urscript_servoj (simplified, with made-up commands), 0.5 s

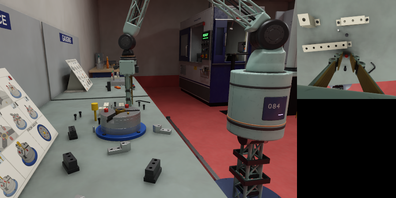R joints 107 48 111 0 22 -4, -188 -691 33, 0 1 -100, -97 23 0, 33. Torso joints 219. Camera 977 -755 307, -96 15 -22, 15 99 -1
servoj([1.8761, 0.8317, 1.9311, -0.0038, 0.3845, -0.0732])
rq_move(207)
set_torso([0.219])

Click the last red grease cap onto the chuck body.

servoj([1.8769, 0.8400, 1.9337, -0.0038, 0.3717, -0.0739])
rq_move(243)
